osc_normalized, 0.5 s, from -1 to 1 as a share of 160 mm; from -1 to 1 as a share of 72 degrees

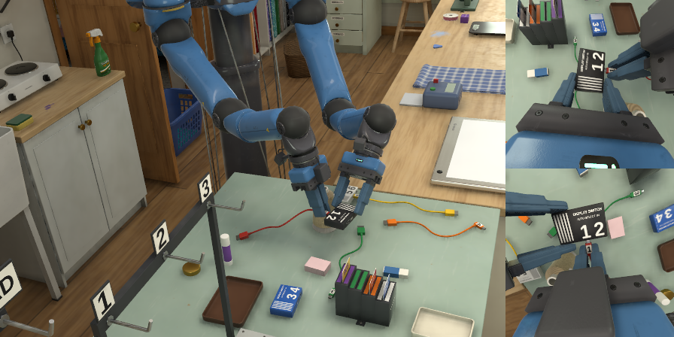R 743 16 112, 25 18 -95, 64 -77 2, 10. L 758 77 117, 44 -55 -71, -79 -62 -1, 50. Base. Camera 1882 -352 916, -86 16 -49, 24 97 -9

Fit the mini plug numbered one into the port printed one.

[0.012, 0.010, 0.009, 0.005, -0.008, 0.006, 1.00, -0.014, -0.019, 0.001, -0.009, 0.007, -0.012, 0.17, 0.000, 0.000, 0.000]
